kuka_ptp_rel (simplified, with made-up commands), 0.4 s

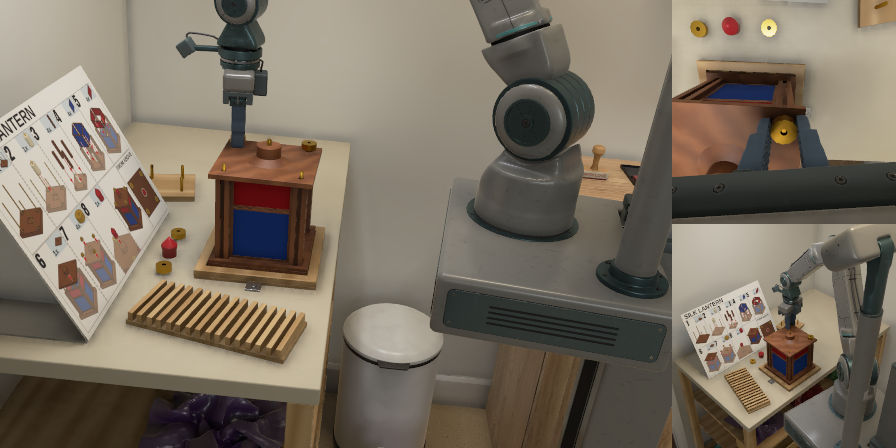R joints 25 29 19 109 -13 44 -15, 533 -83 187, 0 0 -100, 27 -96 0, 24. Torso joints 550. Base. Camera 171 1045 619, 14 -89 -44, -98 -20 8

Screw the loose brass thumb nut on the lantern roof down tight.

PTP_REL {A1 -3.65, A2 -0.30, A3 -4.75, A4 -0.23, A5 3.58, A6 -0.10, A7 20.37}
GRIP(0.0)
